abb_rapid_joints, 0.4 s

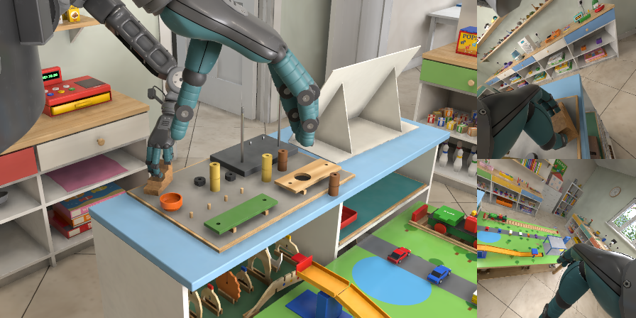R joints 36 124 -13 133 108 -58 34, 388 -361 485, 0 0 -100, 100 0 0, 96, tips 15 -12 123, 21 106 124, 4 106 125, -13 107 122. L joints 36 92 -81 111 119 -56 -115, 247 400 54, 0 1 -100, 37 93 1, 40, tips 15 -19 124, 24 -74 125, 7 -74 125, -10 -40 64. Torso joints 488. Base. Camera 351 -829 682, 7 89 -44, 100 -7 1
T_ROB_R: MoveAbsJ [35.7,123.7,-12.9,132.8,108.4,-58.0,33.9], vmax, fine, tool0;
T_ROB_R: g_MoveTo 96.0;
T_ROB_R: Set_thumb [14.9,-12.0,123.1];
T_ROB_R: Set_index [21.1,105.6,124.2];
T_ROB_R: Set_middle [4.0,106.3,125.3];
T_ROB_R: Set_ring [-12.5,106.7,121.6];
T_ROB_L: MoveAbsJ [36.2,92.1,-80.6,110.7,118.9,-56.1,-115.4], vmax, fine, tool0;
T_ROB_L: g_MoveTo 39.5;
T_ROB_L: Set_thumb [15.4,-19.1,124.2];
T_ROB_L: Set_index [23.8,-73.6,125.2];
T_ROB_L: Set_middle [6.6,-73.7,125.1];
T_ROB_L: Set_ring [-9.7,-40.5,63.8];
Set_torso [488.3];
Set_base [0.0,0.0,0.0];

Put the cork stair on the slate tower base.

T_ROB_L: MoveAbsJ [40.2,96.6,-80.4,115.2,119.8,-59.3,-113.2], vmax, fine, tool0;
T_ROB_L: g_MoveTo 23.9;
T_ROB_L: Set_thumb [18.3,-54.5,113.1];
T_ROB_L: Set_index [21.8,-54.6,121.2];
T_ROB_L: Set_middle [5.6,-55.7,119.1];
T_ROB_L: Set_ring [-9.7,-40.5,59.5];
